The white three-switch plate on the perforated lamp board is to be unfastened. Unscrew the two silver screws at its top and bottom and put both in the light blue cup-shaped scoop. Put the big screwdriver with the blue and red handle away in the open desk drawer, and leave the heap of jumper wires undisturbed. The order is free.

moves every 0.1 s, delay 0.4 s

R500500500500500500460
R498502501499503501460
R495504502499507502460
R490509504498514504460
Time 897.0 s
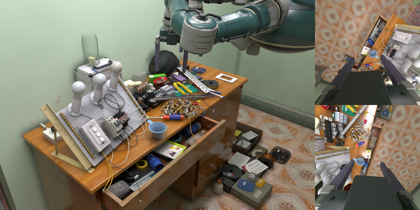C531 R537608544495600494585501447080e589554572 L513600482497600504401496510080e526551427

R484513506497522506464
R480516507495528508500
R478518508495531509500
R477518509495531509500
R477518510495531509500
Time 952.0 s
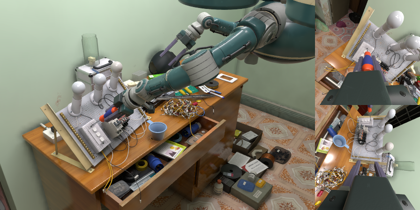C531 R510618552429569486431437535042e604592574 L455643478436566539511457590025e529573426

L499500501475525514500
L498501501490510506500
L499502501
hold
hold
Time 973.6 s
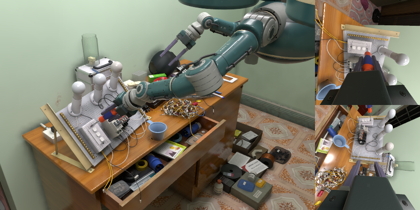C531 R510618552429569485431437535042e604592574 L454644479434564539431428502025e532579426

L499501501541459477500
L499501501542459476500e512526516
L500501501541459477500
L500501502541459477500
L500501502541458477500
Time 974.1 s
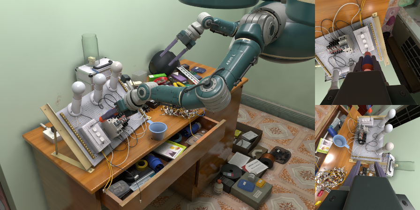C531 R510618552429569486431437535042e604592574 L454644479433564537444489418025e540592427

L499501502541459477500
L499501501541460477500
L499501501541460477500
L499500501542459477500
L499500501541459477500
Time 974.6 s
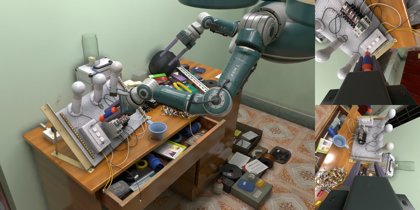C531 R510618552429569486431437535042e604592574 L454644479433566535521562424025e546605438

L498500501541459477500
L498500501541459477500
L498500501541460478500
L498501500541460478500e497499517
L498501500541460478500
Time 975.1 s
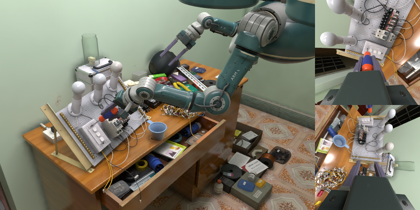C531 R510618552429569486431437535042e604592574 L454644479435567536575564515025e548611453

L498500500539462479500
L498500501525475486500
hold
hold
L498500501500500501500
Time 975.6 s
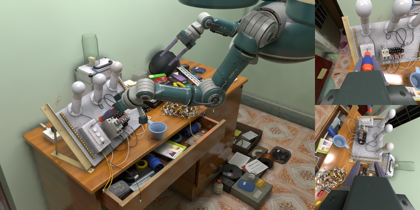C531 R510618552429569486431437535042e604592574 L454644478436567539547494588025e546612465

hold
L500499500
L503497499
L504496498491509505500
L503497498476524514500
L500499498463537521500
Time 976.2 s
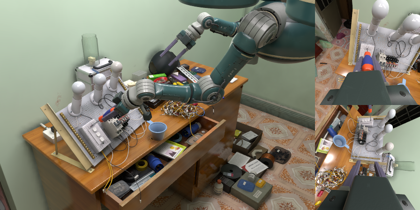C531 R510618552429569485431437535042e604592574 L454644478436567539532477592025e545611469

L500499499460540523500
L500499500460540523500
L500499501460541523500
L500500501460541523500
L500500500459541523500
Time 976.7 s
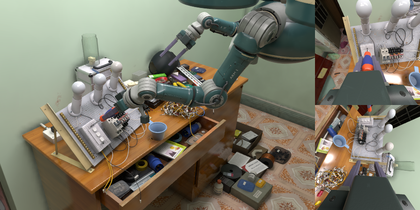C531 R510618552429569485431437535042e604592574 L455643478436567538559511580025e548612463

L501500500459541523500
L500499500459541523500
L500500500459541523500
L500500500460540523500
L500500500460541523500
